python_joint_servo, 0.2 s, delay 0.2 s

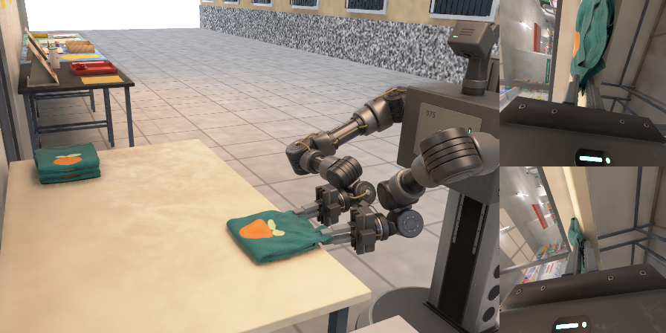R joints 63 15 -83 113 -65 -110 58, 590 -63 9, 99 -4 -12, -12 0 -99, 8. L joints 100 5 -134 119 -70 -93 112, 598 80 17, 95 -29 -12, -12 3 -99, 14. Torso joints 545. Base. Camera 1205 867 583, -42 -83 -36, -90 44 1
right.servo_j([1.107, 0.260, -1.446, 1.978, -1.141, -1.913, 1.006])
right.gripper.move(0.008)
left.servo_j([1.741, 0.096, -2.331, 2.075, -1.217, -1.631, 1.961])
left.gripper.move(0.014)
torso.move(0.545)
base.move(0.000, 0.000, 0.000)

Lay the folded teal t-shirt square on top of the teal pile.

right.servo_j([1.108, 0.260, -1.447, 1.977, -1.141, -1.912, 1.007])
right.gripper.move(0.004)
left.servo_j([1.723, 0.090, -2.342, 2.066, -1.215, -1.646, 1.962])
left.gripper.move(0.000)
